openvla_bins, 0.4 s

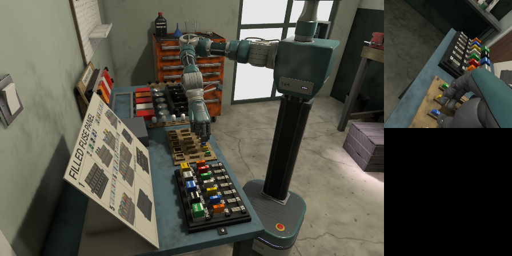R 44 36 932, 1 90 45, 22 43 -87, 14, tips 15 32 124, 24 61 126, 6 61 125, -10 40 66, -21 39 60. Camera 556, 0 -86 -51

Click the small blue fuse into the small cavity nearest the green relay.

129 131 130 128 127 127 36 128 128 128 128 128 128 128 128 128 128 128 128 128 128 128
